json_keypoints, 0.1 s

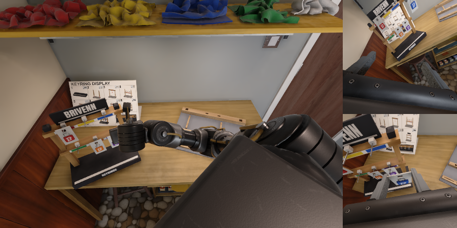R 534 -226 311, 72 -24 -65, -33 -94 -2, 51. L 341 138 267, 75 -59 -30, -59 -41 -70, 110. Base. Head -45 46. Camera 107 -57 825, 49 -49 -72, -71 -71 0
{"right": {"points": [447.5, -197.9, 389.1, 545.6, -192.7, 311.5, 522.3, -259.9, 310.2]}, "left": {"points": [251.2, 208.3, 303.4, 302.8, 111.6, 222.2, 380.0, 164.2, 312.5]}, "base": [0.0, 0.0, 0.000], "head": [-0.786, 0.798]}

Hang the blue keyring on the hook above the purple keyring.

{"right": {"points": [483.0, -161.5, 410.0, 580.9, -156.3, 332.6, 559.9, -222.2, 332.6]}, "left": {"points": [251.3, 208.5, 303.5, 302.9, 111.6, 222.3, 380.1, 164.3, 312.7]}, "base": [-0.1, 0.0, 0.000], "head": [-0.788, 0.798]}
